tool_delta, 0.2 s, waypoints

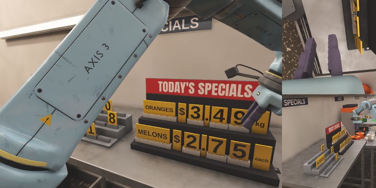R 262 157 371, -40 89 20, 45 0 89, 22. Base. Camera 357, -1 22 98, 100 3 0

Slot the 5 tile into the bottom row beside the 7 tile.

R503479493500500500500 B500500500
